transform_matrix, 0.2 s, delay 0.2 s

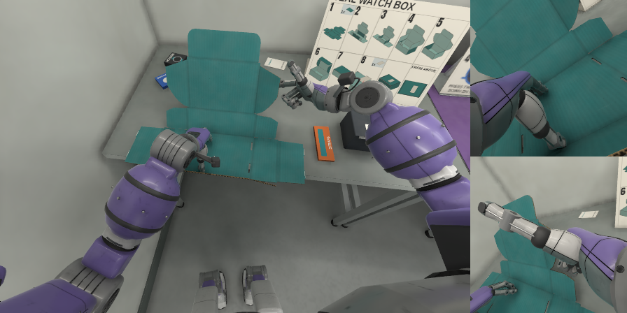R 485 -159 990, -1 85 -53, 99 -6 -11, 42, tips 123 19 41, 27 111 121, 5 40 64, -10 37 59. L 419 55 866, 2 -1 -100, -98 21 -3, 96, tips 17 7 123, 21 -104 125, 4 -107 125, -13 -107 121. Base. Head -6 60. Camera 102 -7 1389, 50 -5 -87, -10 -99 0
right matrix: 0.127 0.992 -0.012 0.485 0.530 -0.058 0.846 -0.159 0.839 -0.114 -0.533 0.990; gripper: 0.042; thumb: 0.123 0.019 0.041; index: 0.027 0.111 0.121; middle: 0.005 0.040 0.064; ring: -0.010 0.037 0.059
left matrix: -0.213 -0.977 0.025 0.419 -0.977 0.213 -0.012 0.055 0.006 -0.027 -1.000 0.866; gripper: 0.096; thumb: 0.017 0.007 0.123; index: 0.021 -0.104 0.125; middle: 0.004 -0.107 0.125; ring: -0.013 -0.107 0.121
base: 0.000 0.000 0.000
head: -0.101 1.050

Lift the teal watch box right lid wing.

right matrix: 0.123 0.992 -0.019 0.459 0.531 -0.050 0.846 -0.152 0.839 -0.114 -0.533 1.001; gripper: 0.041; thumb: 0.123 0.019 0.042; index: 0.029 0.111 0.121
left matrix: -0.213 -0.977 0.011 0.416 -0.977 0.213 -0.011 0.056 0.008 -0.013 -1.000 0.859; thumb: 0.018 0.008 0.123; index: 0.021 -0.106 0.125; middle: 0.004 -0.105 0.126; ring: -0.012 -0.107 0.121
